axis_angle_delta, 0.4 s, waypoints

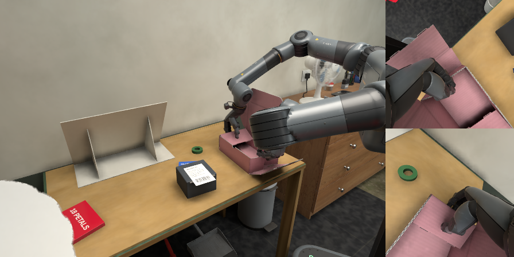R 579 -160 78, -25 19 -95, 73 -61 -32, 40, tips 16 18 124, 26 75 125, 6 75 125, -13 40 66. L 424 -30 85, 65 -40 -64, 44 -49 75, 0, tips 16 -38 123, 24 -49 124, 6 -47 123, -12 -44 117. Base. Camera 291 859 592, 41 -82 -41, -90 -43 -3

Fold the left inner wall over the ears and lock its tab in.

right position: -0.1 0.1 -0.8; rotation: -0.63 -0.78 0.02 16.0; gripper: 3.9; thumb: 0.1 0.2 -0.1; index: 0.0 0.0 0.0; middle: 0.0 -0.1 0.0; ring: 0.0 0.1 -0.1
left position: 0.0 0.1 0.0; rotation: 0.85 -0.50 0.18 0.4; thumb: 0.1 -0.4 -0.1; index: 0.0 -0.1 0.0; middle: 0.0 -0.2 0.1; ring: -0.1 -0.7 0.4
base: 0.0 0.0 0.0
